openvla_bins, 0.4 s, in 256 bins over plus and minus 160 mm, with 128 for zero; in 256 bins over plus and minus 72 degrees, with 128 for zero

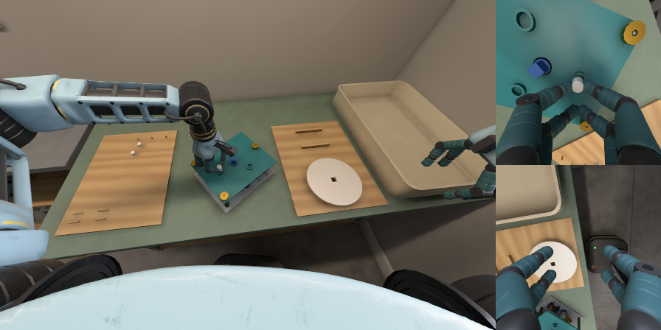R 432 26 356, 1 55 84, -3 84 -55, 63, tips 19 -40 131, 19 40 131, -19 40 131, -19 -40 131. L -108 -4 523, -1 55 84, -50 72 -48, 11, tips 19 13 130, 19 -14 131, -19 -6 130, -19 6 130. Base. Camera 1350, 0 -55 -84

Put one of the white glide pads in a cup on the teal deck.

128 128 128 128 128 128 147 128 128 128 128 128 128 128 128 128 128 128 128 127 131 131 128 128 128 0 128 128 128 128 128 128 128 128 128 128 128 128 128 128 128
